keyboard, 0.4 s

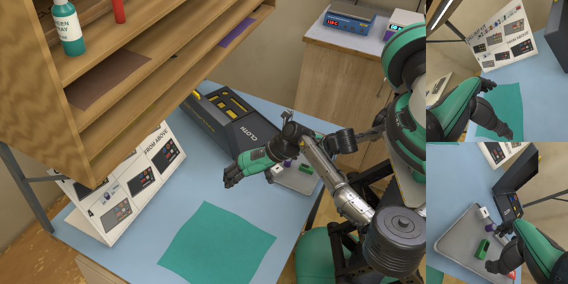R 319 963 866, 17 94 28, -85 -1 52, 64, tips 15 7 124, 23 86 126, 6 86 125, -10 40 66, -22 40 59. L 100 825 670, 0 100 0, 100 0 -8, 96, tips 15 12 123, 21 -106 124, 4 -106 125, -13 -107 122, -28 -104 102. Base. Camera 1846, 0 71 70, 100 0 0

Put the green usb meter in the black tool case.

R> d5 f31 w1 q1
